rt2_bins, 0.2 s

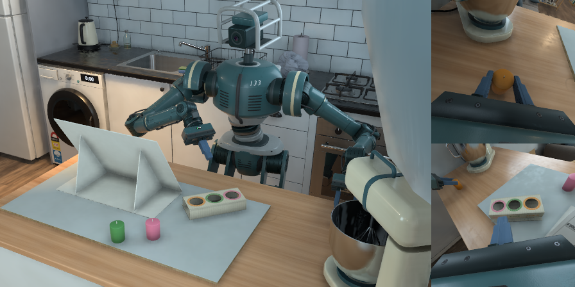R 454 -7 148, 53 63 -57, 77 -64 -1, 0. L 489 475 53, 81 -3 -59, -4 -100 -1, 43. Base. Camera 1805 515 869, -85 -31 -42, -35 94 1

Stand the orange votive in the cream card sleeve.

0 128 128 128 128 128 128 255 128 127 141 128 128 128 179 128 128 128
